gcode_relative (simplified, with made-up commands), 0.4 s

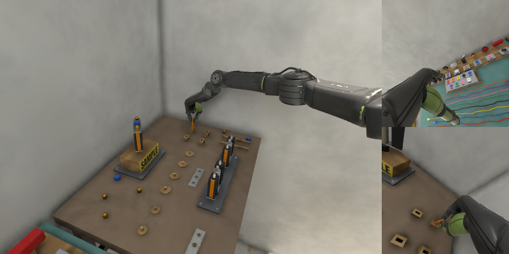R 498 -706 71, 0 0 -100, 96 -27 0, 0, tips 15 38 124, 17 53 125, 6 43 70, -10 40 63, -21 39 57. L 512 319 382, 0 0 -100, -100 0 0, 96, tips 15 12 123, 21 -106 124, 4 -106 125, -13 -107 122, -28 -104 102. Base. Camera 401 137 547, 11 -85 -52, -99 -14 3

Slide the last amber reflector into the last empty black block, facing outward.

T1 G91 G1 X-2.7 Y3.5 Z49.1 A0.1 B0.1 C5.6 S0.0
T1 M100 (middle) 0.0 0.1 -3.8
T1 M100 (ring) 0.1 -0.1 -3.5
T1 M100 (little) -0.4 0.8 -3.4
